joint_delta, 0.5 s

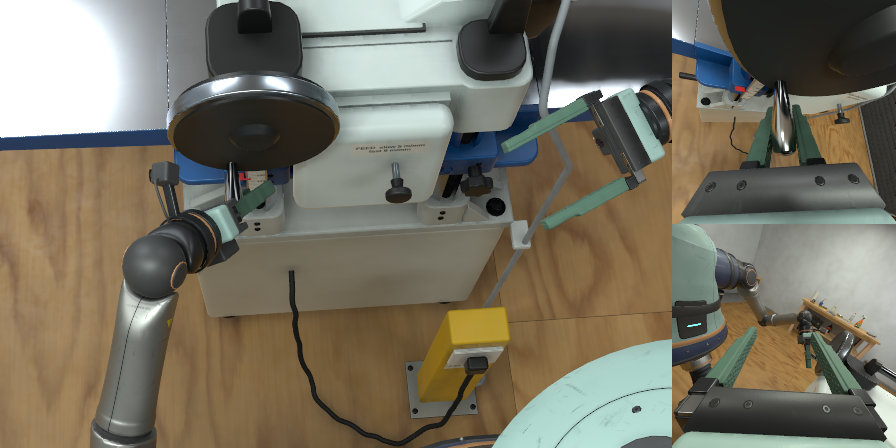R joints 55 25 -24 90 -49 89 -69, 392 -44 1122, -42 91 -7, 85 41 34, 80. L joints 14 41 5 119 -114 79 37, 486 252 916, 61 -48 -63, 0 -79 61, 24. Torso joints 278. Camera -32 241 2117, 36 -7 -93, -8 -100 4

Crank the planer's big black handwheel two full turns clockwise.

R498501501501501500499500 L606583553443619586502477
